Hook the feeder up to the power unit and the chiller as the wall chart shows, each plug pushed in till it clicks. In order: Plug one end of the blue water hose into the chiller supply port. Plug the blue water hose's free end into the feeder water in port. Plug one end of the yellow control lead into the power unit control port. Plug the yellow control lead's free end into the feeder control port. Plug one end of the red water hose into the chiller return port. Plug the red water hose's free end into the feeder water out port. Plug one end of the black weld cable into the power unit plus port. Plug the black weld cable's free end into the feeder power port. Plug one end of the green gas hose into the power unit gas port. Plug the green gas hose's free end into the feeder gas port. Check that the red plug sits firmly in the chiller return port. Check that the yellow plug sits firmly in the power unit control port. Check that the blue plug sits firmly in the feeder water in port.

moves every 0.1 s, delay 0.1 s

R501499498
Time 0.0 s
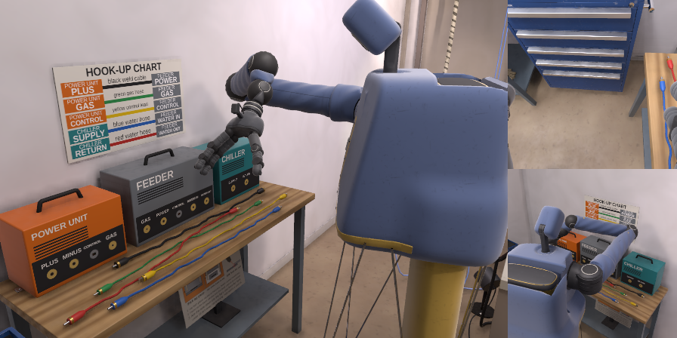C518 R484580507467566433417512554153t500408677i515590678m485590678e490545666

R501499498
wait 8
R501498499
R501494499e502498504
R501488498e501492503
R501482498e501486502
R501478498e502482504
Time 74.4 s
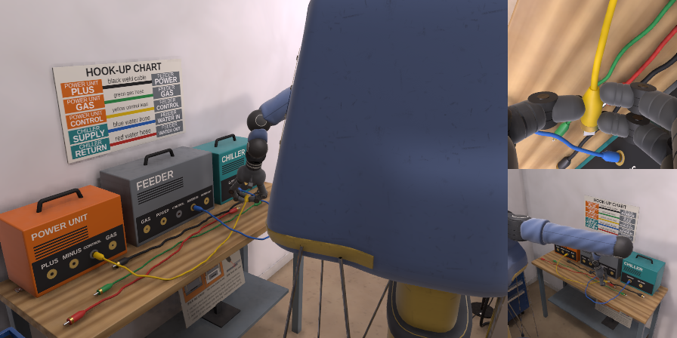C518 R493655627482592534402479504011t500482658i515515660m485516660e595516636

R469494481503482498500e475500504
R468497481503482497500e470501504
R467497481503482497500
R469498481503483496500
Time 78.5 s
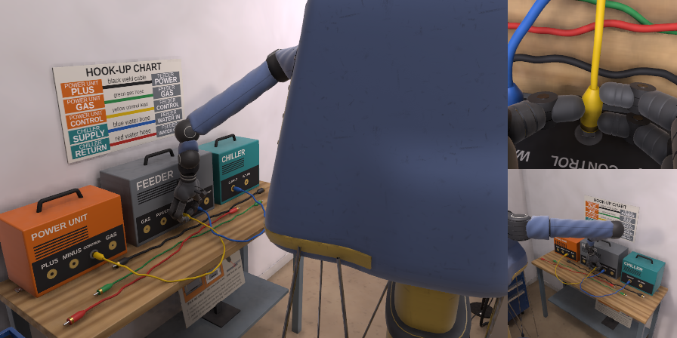C518 R436664609486597519443508418011t500482658i515515660m485516660e531522635

R499498501497500502500
R498498500505500496500
R497498499507500496500
hold
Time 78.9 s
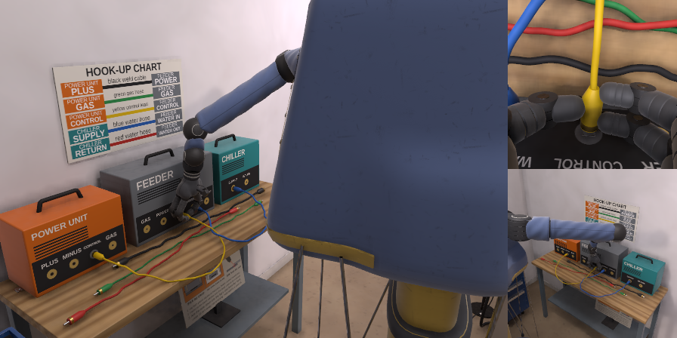C518 R435664609482598513444501417011t500482658i515515660m485516660e535523636

hold
hold
R498499498e494498499
R497499497
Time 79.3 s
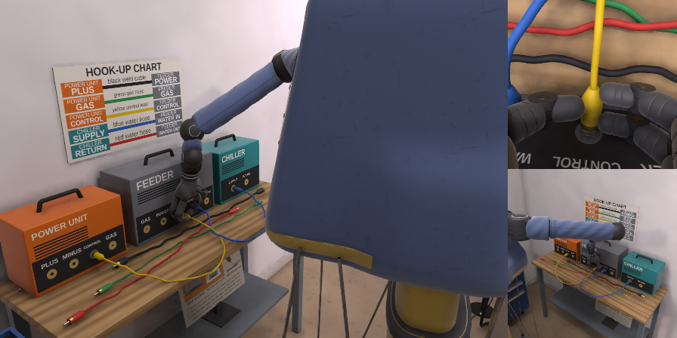C518 R436664609484597516444504418011t500482658i515515660m485516660e534523636

R498498498
R500498501
R501498502500500499500
R502498503
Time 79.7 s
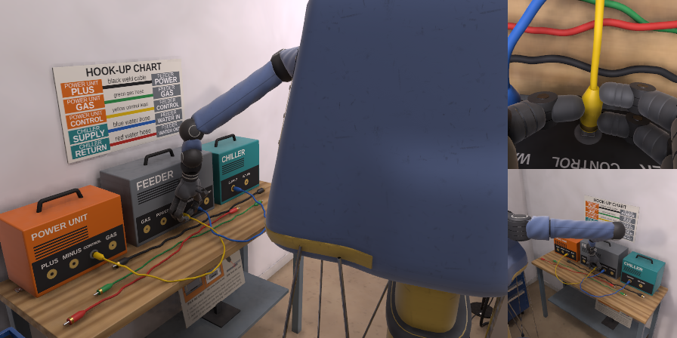C518 R435664609484597516443504418011t500482658i515515660m485516660e533522636

R500498502
R498498500t500511495i500487493m500487493
hold
hold
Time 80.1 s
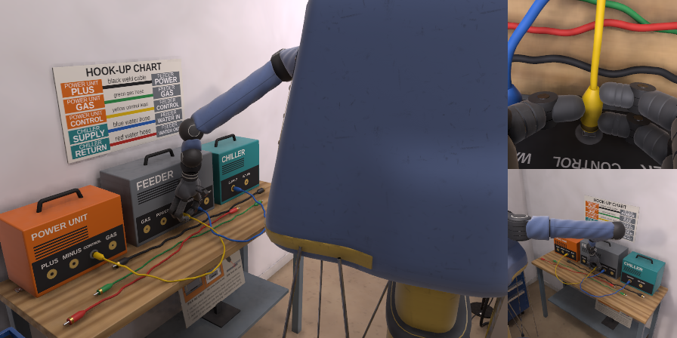C518 R436664609484597516444505417011t500482658i515515660m485516660e532522635

hold
R498498500
R496498501
R495498503
R493498504500501501500
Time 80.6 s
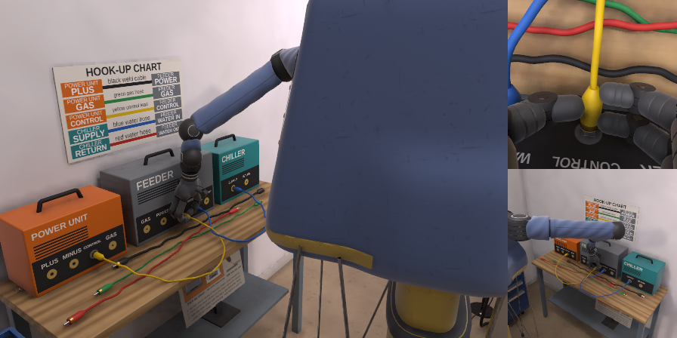C518 R435664609485597516444505418011t500482658i515515660m485516660e532522635

R491498505t500513492i500489494m500488494
R500499499500500500500
hold
hold
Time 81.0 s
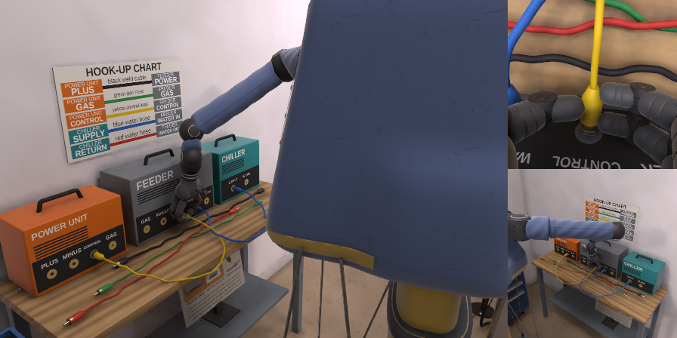C518 R435664609484597516443504418011t500482658i515515660m485516660e533523635

R499497499500501500500
hold
hold
hold
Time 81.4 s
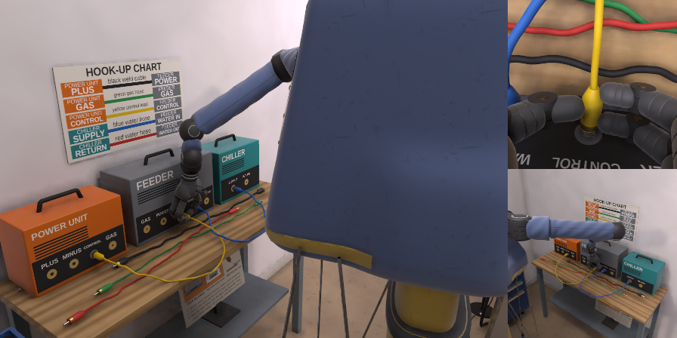C518 R435664609484597516443504418011t500482658i515515660m485516660e533523635

R500498499
R500498498
R501498498
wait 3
R499498499
R498498500
